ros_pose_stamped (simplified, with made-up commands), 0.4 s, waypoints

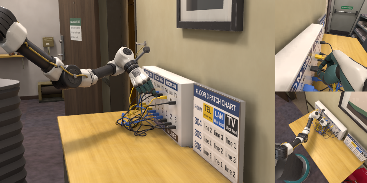R 527 -512 169, 32 -42 -85, -78 -63 1, 0, tips 14 40 122, 16 58 124, 7 44 66, -10 41 59, -21 40 54. Base. Camera -887 -1275 496, 84 50 -19, 51 -86 -2
pose: {position: {x: 0.5265, y: -0.5123, z: 0.1692}, orientation: {x: 0.868, y: -0.413, z: 0.246, w: 0.125}}
gripper: {position: 0.0000}
thumb: {thumb_x: 0.0135, thumb_y: 0.0400, thumb_z: 0.1222}
index: {index_x: 0.0159, index_y: 0.0582, index_z: 0.1244}
middle: {middle_x: 0.0068, middle_y: 0.0439, middle_z: 0.0662}
ring: {ring_x: -0.0099, ring_y: 0.0406, ring_z: 0.0588}
little: {little_x: -0.0212, little_y: 0.0397, little_z: 0.0537}
base: {forward: 0.0000, left: 0.0000, turn_left: 0.000}

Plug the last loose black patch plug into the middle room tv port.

pose: {position: {x: 0.5254, y: -0.5031, z: 0.1947}, orientation: {x: 0.870, y: -0.406, z: 0.249, w: 0.126}}
gripper: {position: 0.0185}
thumb: {thumb_x: 0.0151, thumb_y: 0.0243, thumb_z: 0.1244}
index: {index_x: 0.0150, index_y: 0.0700, index_z: 0.1253}
middle: {middle_x: 0.0058, middle_y: 0.0441, middle_z: 0.0712}
ring: {ring_x: -0.0098, ring_y: 0.0400, ring_z: 0.0649}
little: {little_x: -0.0210, little_y: 0.0392, little_z: 0.0589}
base: {forward: 0.0003, left: -0.0002, turn_left: 0.000}
